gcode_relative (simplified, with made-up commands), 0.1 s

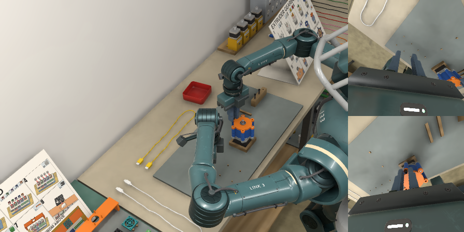R 461 21 127, 0 0 -100, -22 -97 0, 14. L 376 265 144, 0 0 -100, 57 -82 0, 29. Base. Camera -209 940 1193, 54 -50 -68, -74 -66 -10

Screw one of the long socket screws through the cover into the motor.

T1 G91 G1 X0.2 Y-0.3 Z-0.1 A0.1 B0.1 C12.8 S13.7
